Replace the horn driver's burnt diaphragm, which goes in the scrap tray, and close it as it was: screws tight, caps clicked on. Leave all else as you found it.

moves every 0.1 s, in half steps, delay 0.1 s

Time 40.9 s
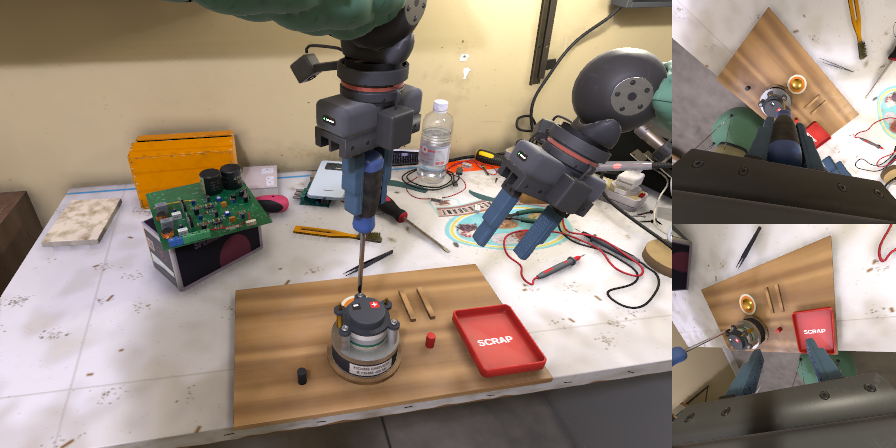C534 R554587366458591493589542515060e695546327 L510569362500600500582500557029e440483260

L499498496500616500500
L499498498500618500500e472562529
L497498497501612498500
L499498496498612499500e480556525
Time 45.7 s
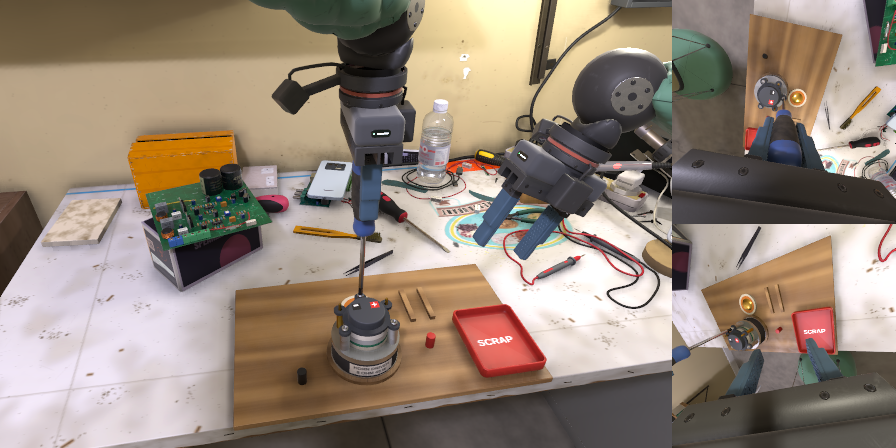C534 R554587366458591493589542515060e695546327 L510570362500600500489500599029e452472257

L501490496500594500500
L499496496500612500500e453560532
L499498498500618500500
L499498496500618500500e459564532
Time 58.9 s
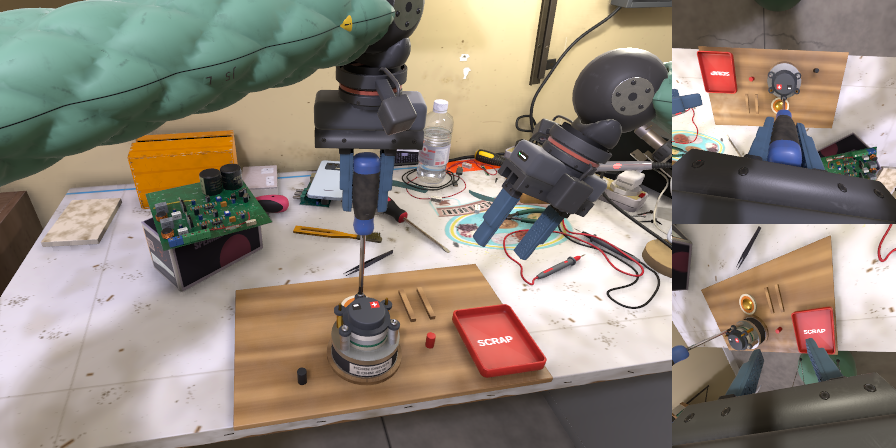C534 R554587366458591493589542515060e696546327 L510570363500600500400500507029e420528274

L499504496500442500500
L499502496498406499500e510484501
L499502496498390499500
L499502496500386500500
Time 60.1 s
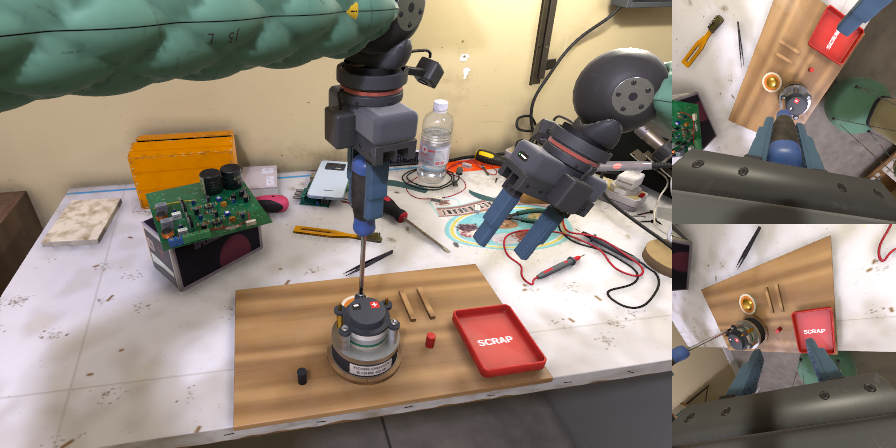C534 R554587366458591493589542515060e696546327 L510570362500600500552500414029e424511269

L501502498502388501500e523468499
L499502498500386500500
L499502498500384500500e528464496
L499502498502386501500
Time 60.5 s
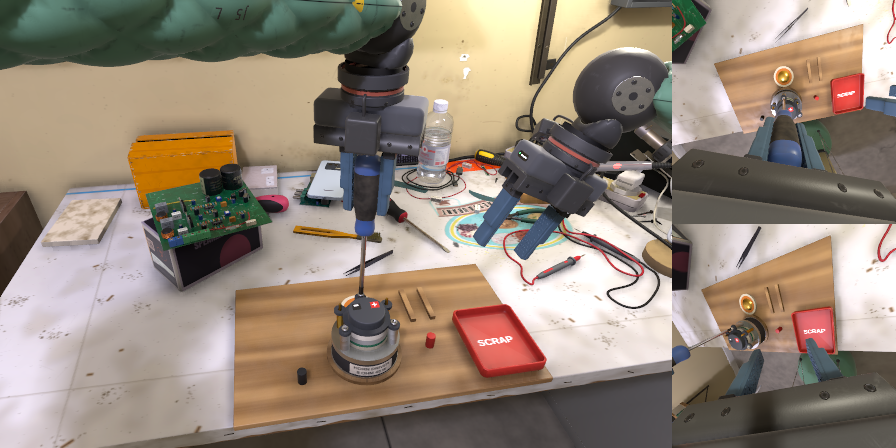C534 R554587366458591493589542515060e696545327 L510570362500600499598500482029e428502267

L499502498502384501500
L498502499500384500500e538460497
L498502499500380500500
L499502498501378502500
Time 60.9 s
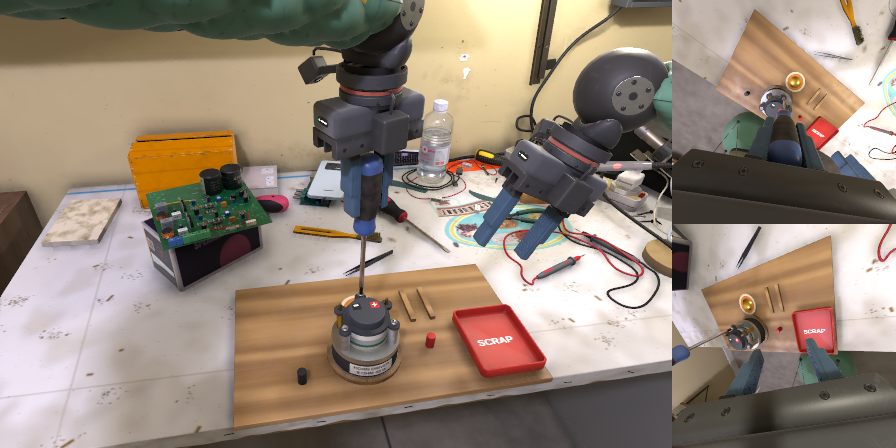C534 R554587366458591493589542515060e696546327 L510570362501600499577500563029e433492263

L499502498501380502500
L497502497499380502500e556458496
L497502497500400500500
L497502497499450502500
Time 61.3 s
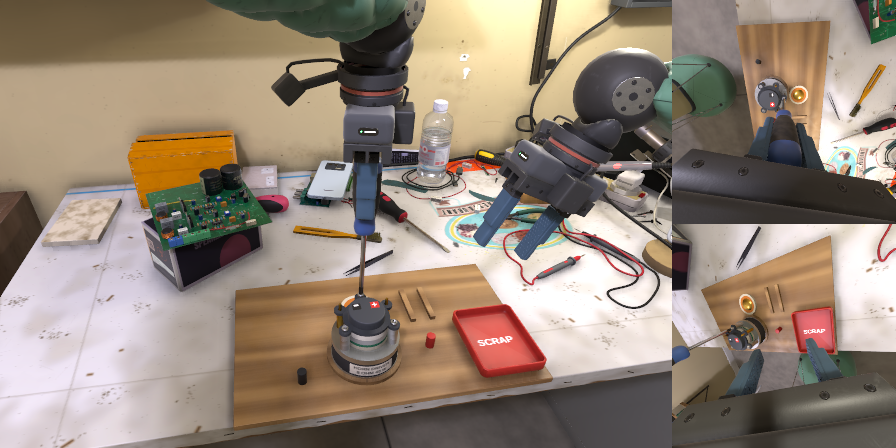C534 R554587366458591493589542515060e695546327 L510570362500600500501500600029e443480260

hold
L497502497500496500500
hold
hold
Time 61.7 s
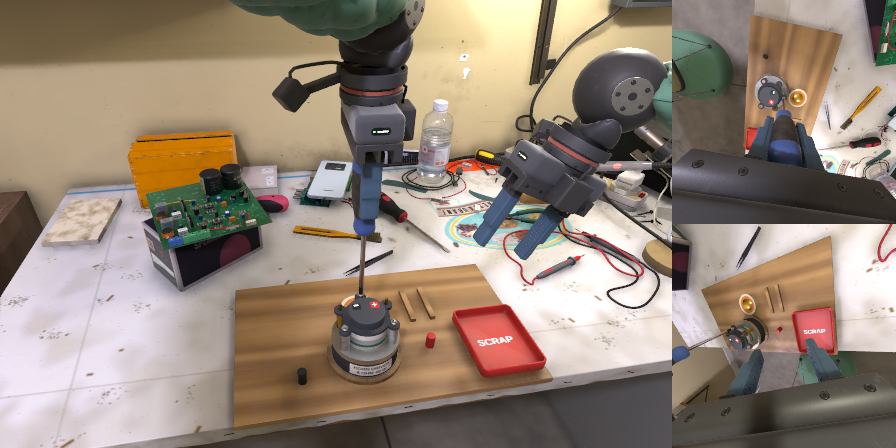C534 R554587366458591493589542515060e695545327 L510570362501600500488500599029e446477259

L497496497
L497490497499504502500
L499482496500526500500
L499476496500554500500
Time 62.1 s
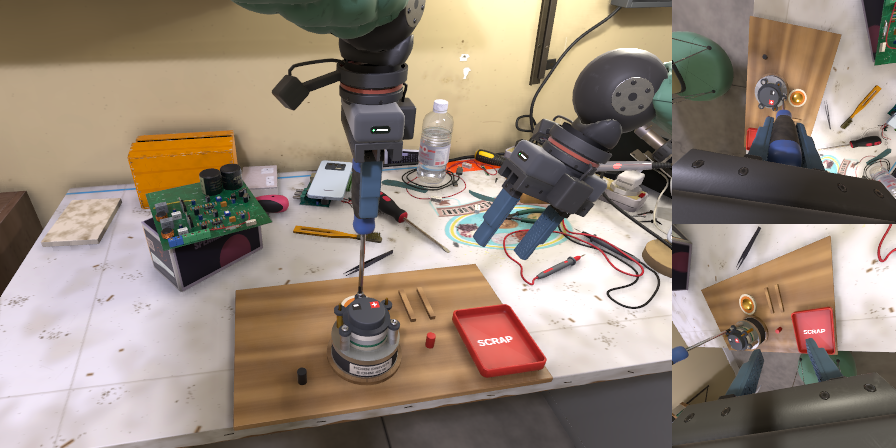C534 R554587366458591493589542515060e695546327 L510569362500600500492500600029e446477258

L500480494500582500500
L502484492500602500500e470548524
L503492490500610500500e469552526
L506494487500610500500e469554526
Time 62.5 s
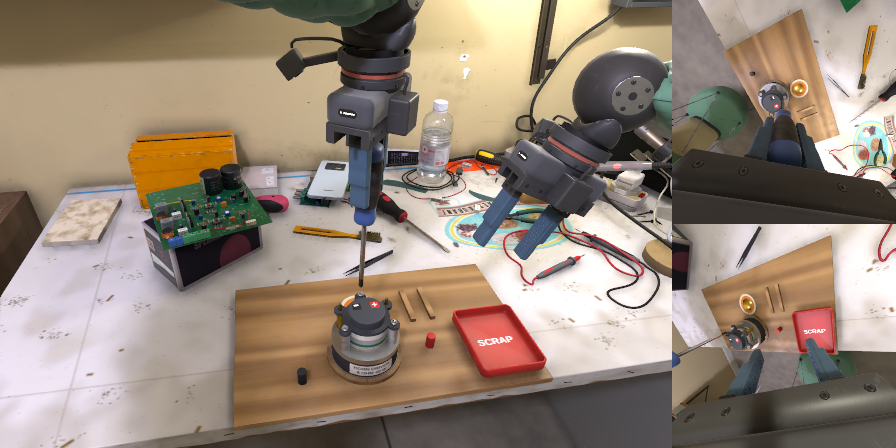C534 R554587366458591493589542515060e695546327 L510565362500600500554500584029e439483260

L508496486500612500500e469558526
L508496486500614500500e474558526
L506498485501612498500e476556524
L509498484501614498500e480556525
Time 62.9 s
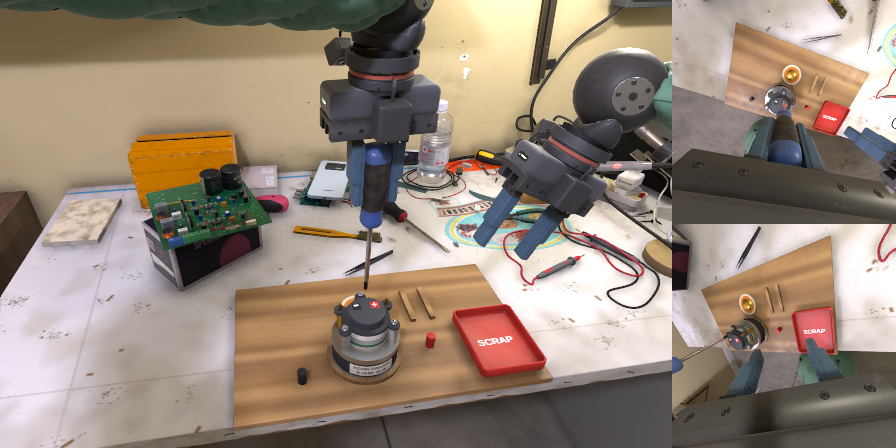C534 R554587366458591493589542515060e696546327 L512565359500600500599500514029e431493263

L508496486500610500500e484554525
L506496487500612500500e486554525
L506498487500610500500e489550524
L508498486500610500500e491550524
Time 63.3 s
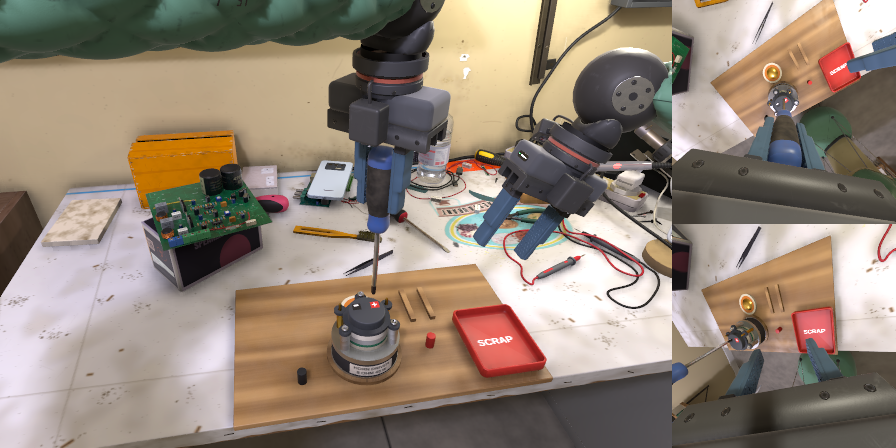C534 R554587366458591493589542515060e696546327 L514565357500600500576500436029e426503266

L508498486500612500500e495550525
L508496488500612500500e497550524
L508496488500612500500e498548522
L508498488500612500500e499546523
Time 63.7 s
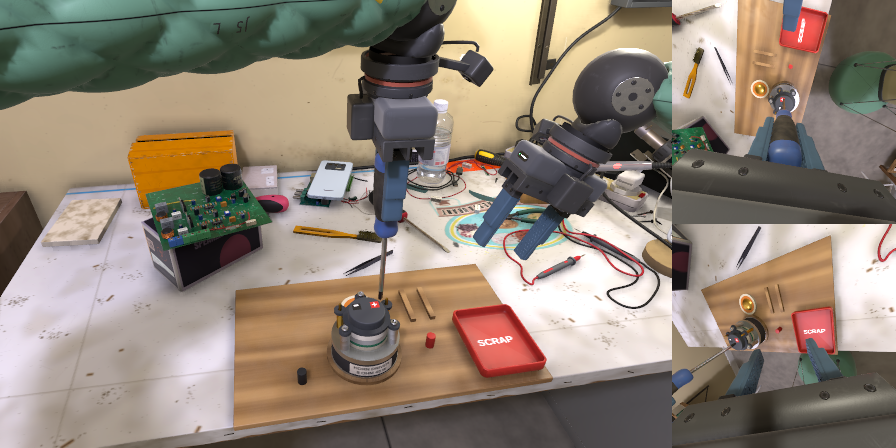C534 R554587366458591493589542515060e696546327 L516565355500600500502500400029e423511268

L508498488500612500500e502544521
L508498488500612500500e504544522
L510496486500610500500e503542520
L510496486500610500500e506538521
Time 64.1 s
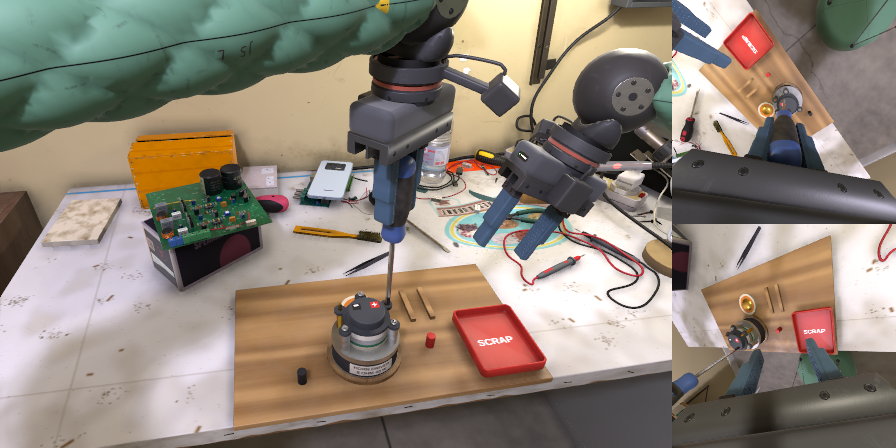C534 R554587366458591493589542515060e696546327 L518565353500600500426500433029e421520271

L508498488499602502500
L507500490499590502500
L507506492500562500500
L504512495500534500500
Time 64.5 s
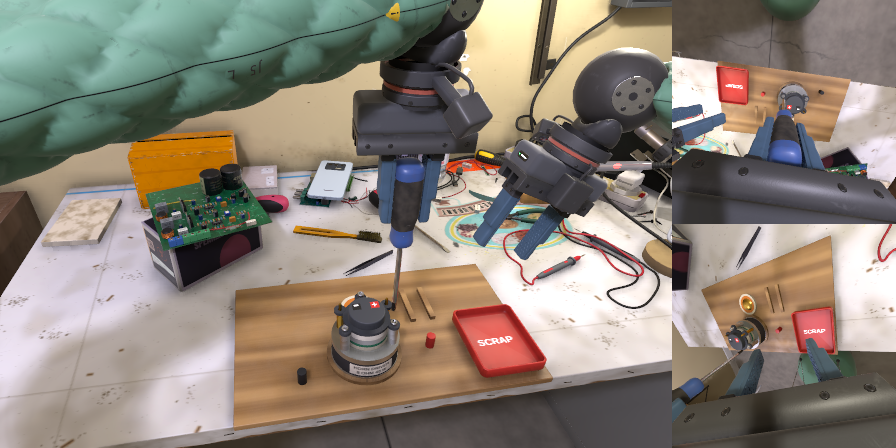C534 R554587366458591493589542515060e696546327 L520566351500600500400500498029e421526274

L499510496500514500500
L499506496
hold
L499498498
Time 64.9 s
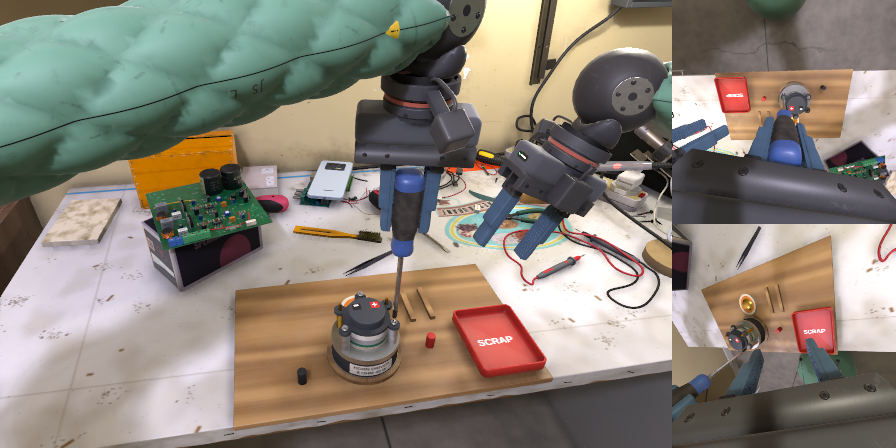C534 R554587366458591493589542515060e696546327 L520568350500600500400500509029e420529274

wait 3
L501502498
L501506498
L499510496500502500500
L499508496500494500500
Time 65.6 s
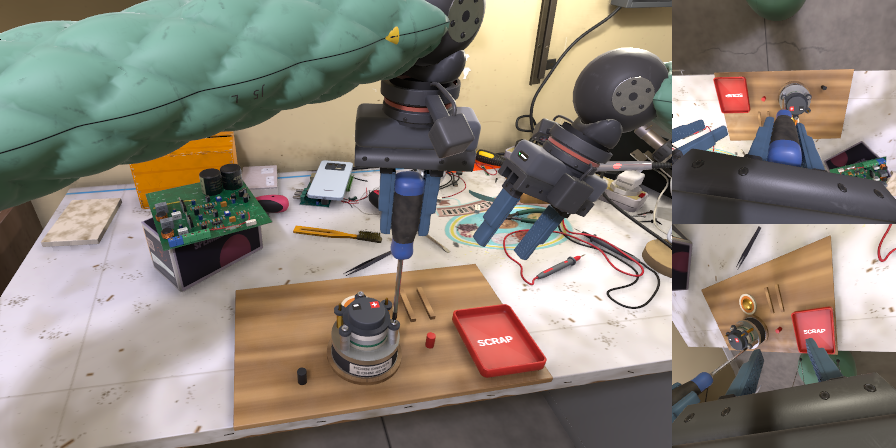C534 R554587366458591493589542515060e696546327 L520570351500600500400500508029e420530274

L499502498500452500500
L497502497500410500500e505482497
L497502495500390500500
L499502496500388500500
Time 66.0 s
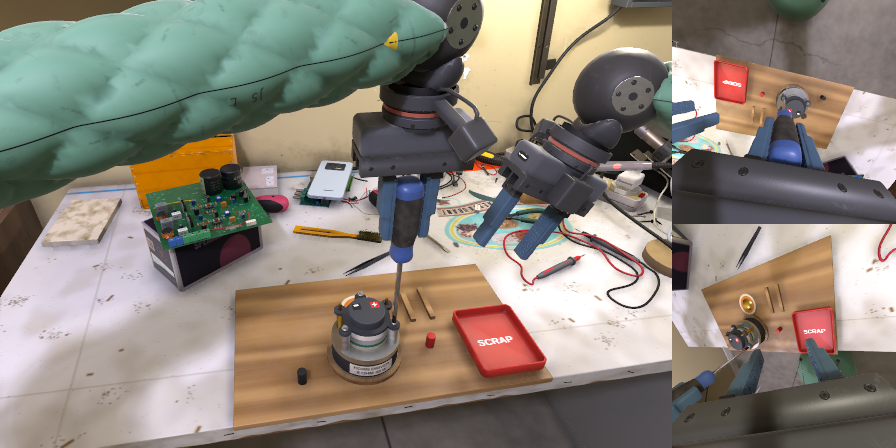C534 R554587366458591493589542515060e696546327 L520571350500600500403500474029e420528273

L499502496500386500500e511472497
L499502496500388500500
L499502496500388500500e513470498
L501502496500388500500
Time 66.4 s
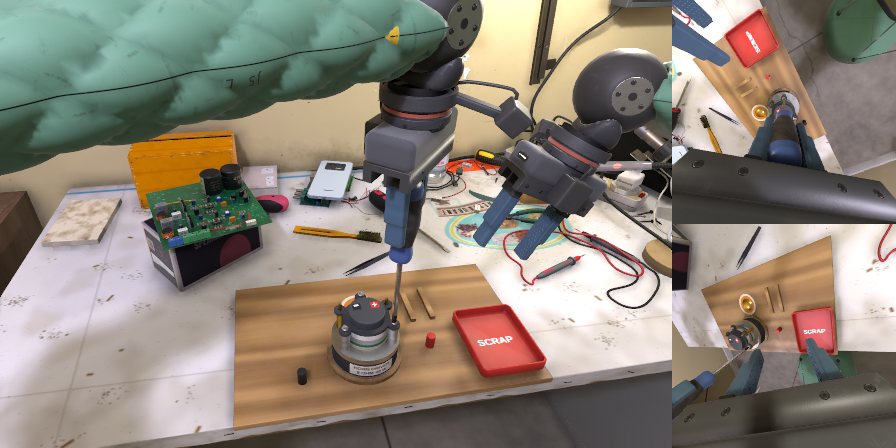C534 R554587366458591493589542515060e696546327 L520571350500600500456500410029e421520271

L501502498500388500500e516468496
L501502498500384500500
L501502498500384500500
L501502496500386500500e521462494
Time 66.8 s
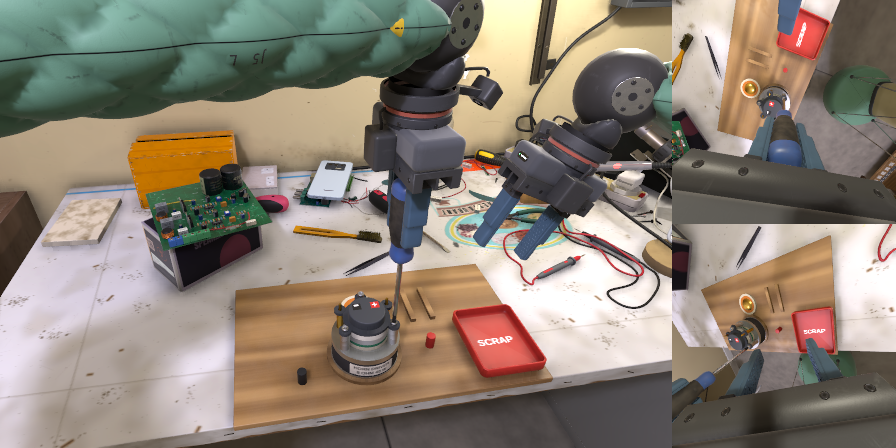C534 R554587366458591493589542515060e696546327 L520571350500600500537500407029e423511269

L501502498502388501500
L501502498502386501500
L499502498500386500500e529460494
L498502499500384500500
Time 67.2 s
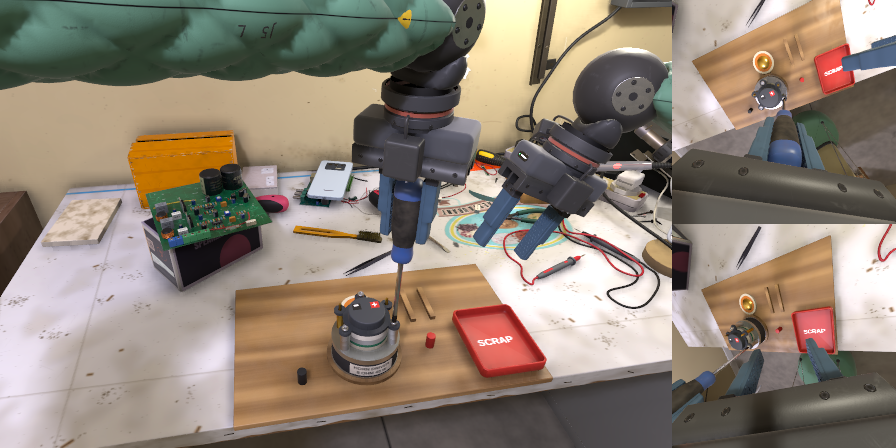C534 R554587366458591493589542515060e696546327 L520570350500600500595500467029e427501265

L499502498500384500500
L499502498502380501500e540450491
L499502498501380502500
L499502498499382502500
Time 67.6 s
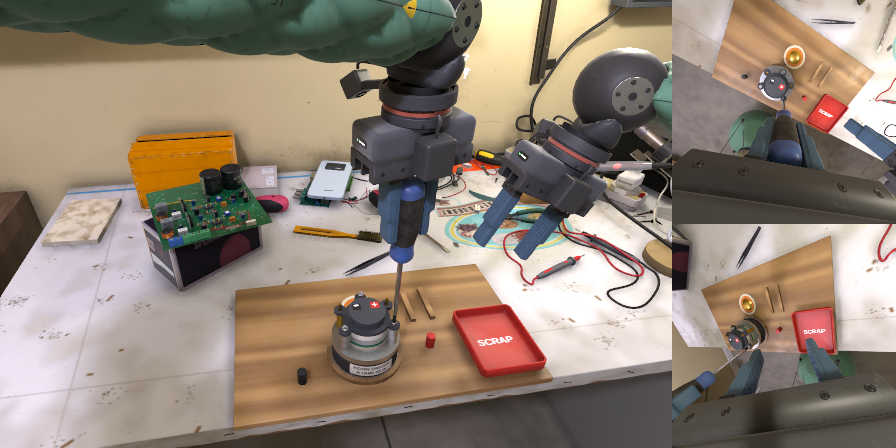C534 R554587366458591493589542515060e695546327 L520570350501600500585499553029e433489261

L499502498499382502500e555450489
L499502498499380502500
L499502498499400502500
L497502497499446502500
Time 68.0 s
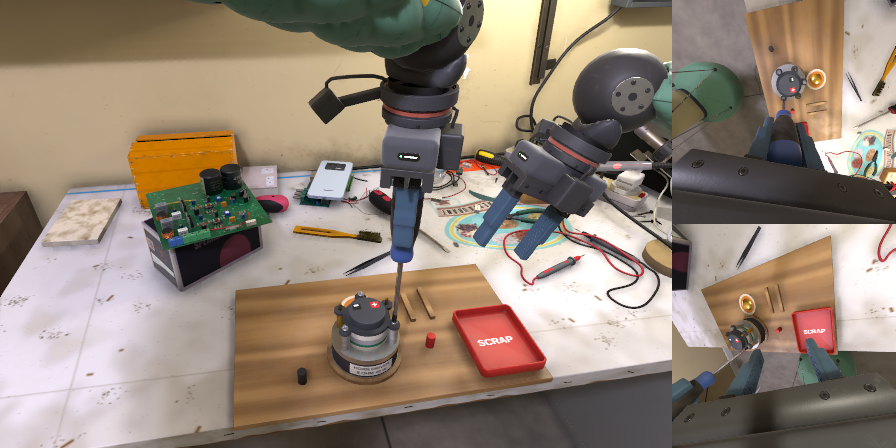C534 R554587366458591493589542515060e695546327 L520570350501600500512500599029e443477256

L497502497499482502500
hold
hold
L497494497
